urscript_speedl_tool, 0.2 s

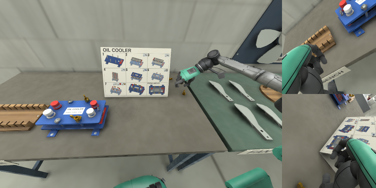R 266 370 471, -10 98 18, -97 -5 -26, 22, tips 17 22 106, 17 72 108, 7 44 74, -10 40 66, -21 39 59. L -511 318 29, 0 100 0, 9 0 -100, 27, tips 16 -18 107, 16 -76 108, 7 -43 74, -10 -40 66, -22 -39 60. Base. Head -15 36. Camera 1298, 2 68 73, 100 -3 0

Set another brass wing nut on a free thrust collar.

speedl(in_tool([0.023, -0.175, 0.084, -0.01, -0.07, -0.70]), a=5) # right
rq_move(197) # right
set_thumb([0.000, 0.000, 0.000]) # right
set_index([0.000, 0.000, 0.000]) # right
set_middle([0.000, 0.000, 0.000]) # right
set_ring([0.000, 0.000, 0.000]) # right
set_little([0.000, 0.000, 0.000]) # right
speedl(in_tool([0.000, 0.000, 0.000, 0.00, 0.00, 0.00]), a=5) # left
rq_move(182) # left
set_thumb([0.000, 0.000, 0.000]) # left
set_index([0.000, 0.000, 0.000]) # left
set_middle([0.000, 0.000, 0.000]) # left
set_ring([0.000, 0.000, 0.000]) # left
set_little([0.000, 0.000, 0.000]) # left
set_base([0.000, 0.000, 0.00])
set_head([0.00, 0.00])
